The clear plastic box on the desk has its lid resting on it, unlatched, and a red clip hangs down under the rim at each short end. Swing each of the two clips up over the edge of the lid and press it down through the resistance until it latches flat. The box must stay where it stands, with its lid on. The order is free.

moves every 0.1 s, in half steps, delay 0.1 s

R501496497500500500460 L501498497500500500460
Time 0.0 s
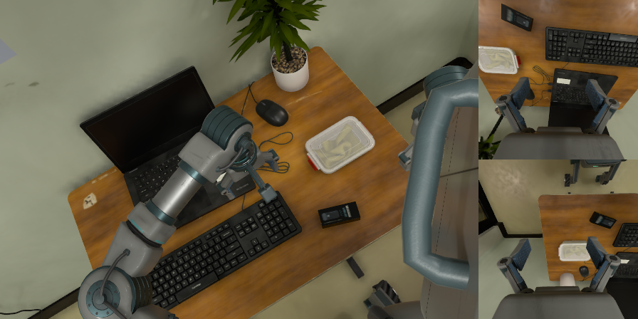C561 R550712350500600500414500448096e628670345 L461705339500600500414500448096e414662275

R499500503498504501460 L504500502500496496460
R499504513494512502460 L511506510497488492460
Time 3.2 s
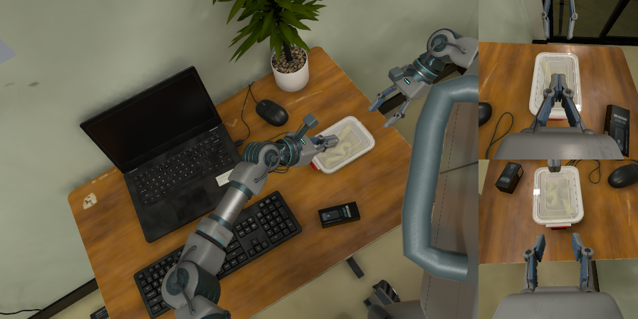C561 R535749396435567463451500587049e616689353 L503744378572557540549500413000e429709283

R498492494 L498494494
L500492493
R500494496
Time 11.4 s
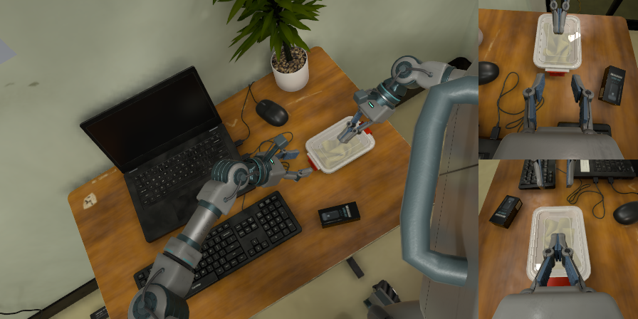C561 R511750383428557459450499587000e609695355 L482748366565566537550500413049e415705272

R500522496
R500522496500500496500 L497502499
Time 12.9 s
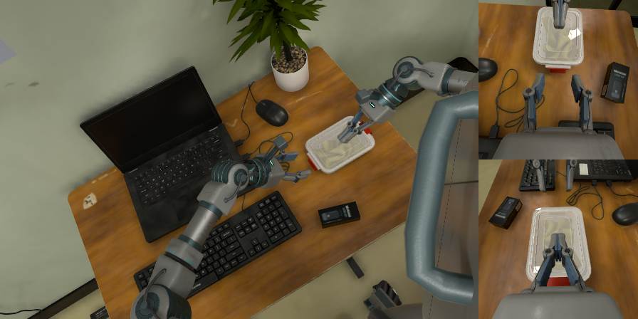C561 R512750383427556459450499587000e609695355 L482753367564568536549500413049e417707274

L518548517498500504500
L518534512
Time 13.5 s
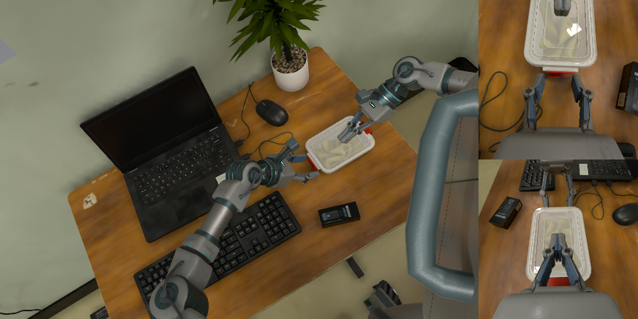C561 R512750383427556459450499587000e609695355 L487762370563570535549500413049e423711277

hold
L498498501500500500486
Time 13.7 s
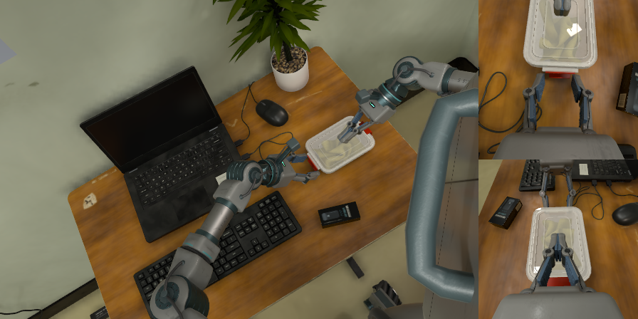C561 R512750383427556459450499587000e609695355 L487762370563570535549500413049e423711278

hold
hold
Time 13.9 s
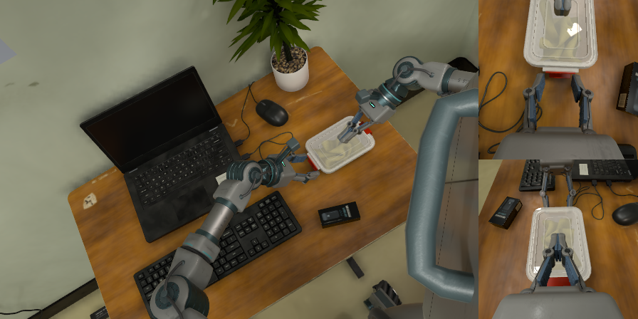C561 R512750383427556459450499587000e609695355 L487762370563570535549500413040e423711278

hold
hold
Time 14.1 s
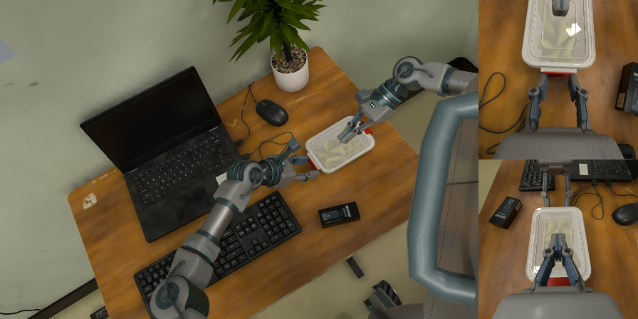C561 R512750383427556459450499587000e609695355 L487762369563570535549500413037e423711278

hold
R500528496 L491496501495498508500
R500532496 L486492497492498517500
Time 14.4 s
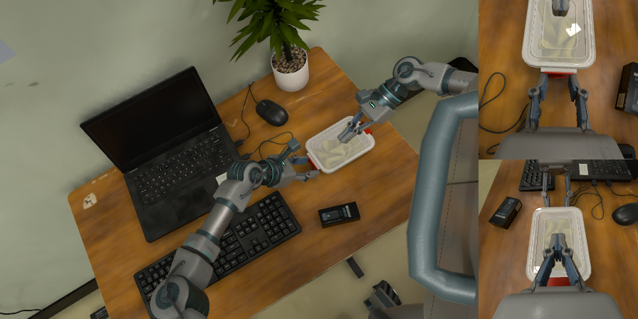C561 R512750383427555459450499587000e609695355 L487762369561571534549500413038e423710278

L483486496490500521500
L483480496486500523500
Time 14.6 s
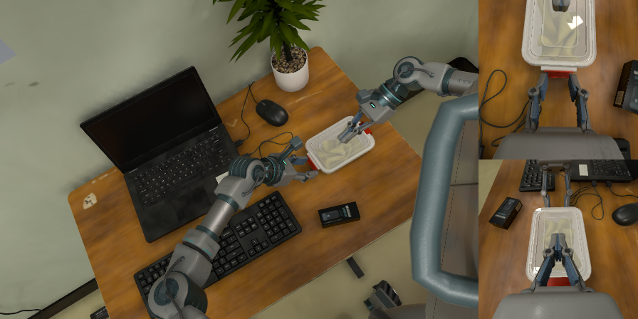C561 R512750383427555459450499587000e609695355 L485761369555578531549500413038e423705280

L487476499486500523500
L493474500486498523500
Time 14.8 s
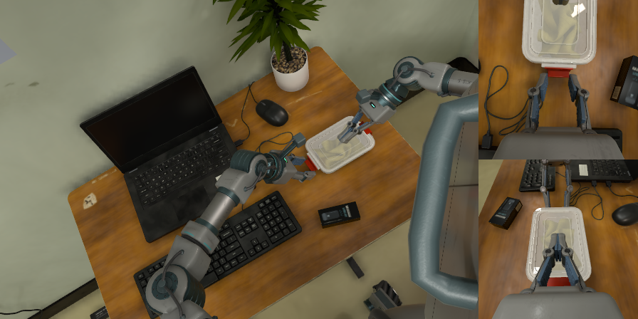C561 R512750383427555459450499587000e609695355 L484759368548584526549500413038e424700283

L498472504487498525500
L504474507487500525500
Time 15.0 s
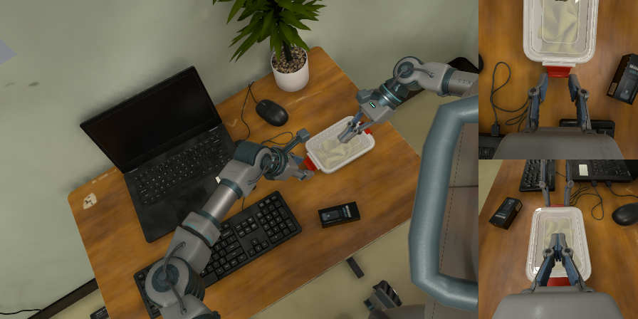C561 R512750383427555459450499587000e609695355 L484757368539589522549500413038e426695286

L508476509486500523500
L512480511486500523500
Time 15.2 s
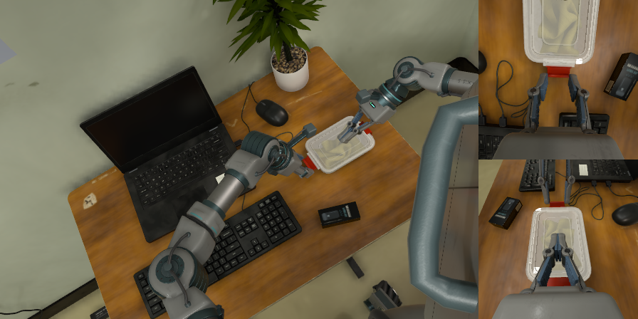C561 R512750383427555459450499587000e609695355 L484754368531594517549500413038e431691290

L516484514487500525500
L517486515487498525500
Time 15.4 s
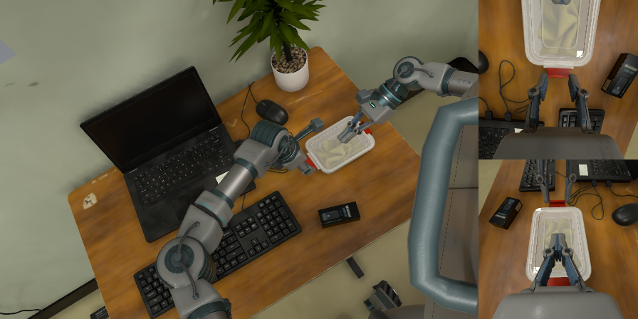C561 R512750383427555459450499587000e609695355 L486752369522597512548500413038e436687293

L516490514488498522500
L513494513490500518510
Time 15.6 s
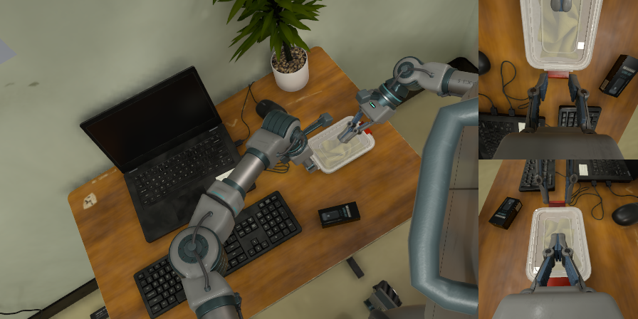C561 R512750383427555459451499587000e609695355 L488751370514599508549500413038e443685297

L507494510494500513507
L502492506497498509500
